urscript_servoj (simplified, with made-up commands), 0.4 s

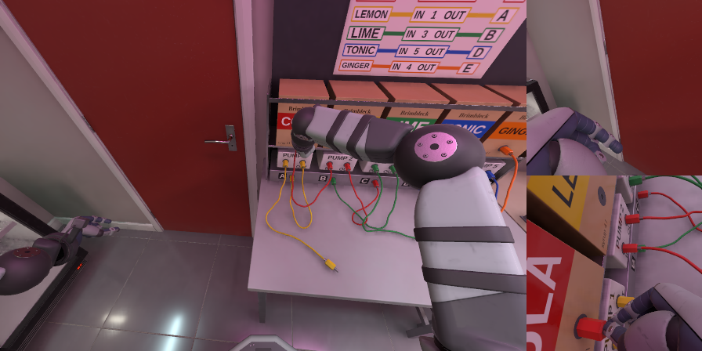R joints 121 8 50 70 55 0 111, 698 -119 252, 88 32 -36, -8 -65 -75, 0, tips 15 48 99, 12 58 107, 6 38 53, -8 35 48. L joints 128 112 72 139 70 30 -3, 397 411 190, 53 -37 -76, -57 -82 -1, 16, tips 13 -19 104, 13 -60 105, 6 -36 63, -8 -34 55. Torso joints 813. Base. Head 0 45. Camera 125 2 649, 71 0 -70, 0 -100 0
right: servoj([2.1072, 0.1403, 0.8807, 1.2232, 0.9668, -0.0007, 1.9342])
right: rq_move(255)
right: set_thumb([0.015, 0.048, 0.099])
right: set_index([0.012, 0.058, 0.107])
right: set_middle([0.006, 0.038, 0.053])
right: set_ring([-0.008, 0.035, 0.048])
left: servoj([2.2256, 1.9551, 1.2595, 2.4251, 1.2150, 0.5202, -0.0488])
left: rq_move(204)
left: set_thumb([0.013, -0.019, 0.104])
left: set_index([0.013, -0.060, 0.105])
left: set_middle([0.006, -0.036, 0.063])
left: set_ring([-0.008, -0.034, 0.055])
set_torso([0.813])
set_base([0.000, 0.000, 0.0000])
set_head([0.0013, 0.7851])

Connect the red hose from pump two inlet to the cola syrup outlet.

right: servoj([2.0959, 0.1467, 0.8746, 1.2208, 0.9413, 0.0260, 1.9307])
right: set_thumb([0.018, 0.063, 0.086])
right: set_index([0.022, 0.012, 0.081])
right: set_middle([0.006, 0.037, 0.055])
left: servoj([2.2241, 1.9428, 1.2502, 2.4178, 1.2086, 0.5255, -0.0464])
left: set_index([0.013, -0.059, 0.105])
left: set_middle([0.006, -0.037, 0.062])
left: set_ring([-0.008, -0.034, 0.056])
set_base([0.000, 0.000, -0.0001])
